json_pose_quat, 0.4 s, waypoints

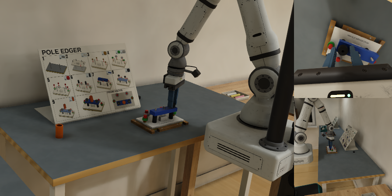R 392 111 89, 0 0 -100, -35 94 0, 33. Base. Camera -563 1262 614, 65 -68 -33, -70 -71 8
{"arm": {"position": [0.392, 0.111, 0.089], "rotation": [0.002, -0.179, 0.984, 0.000], "gripper": 0.033}, "base": [0.000, 0.000, 0.000]}

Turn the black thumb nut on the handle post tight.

{"arm": {"rotation": [0.002, -0.579, 0.815, 0.002]}}
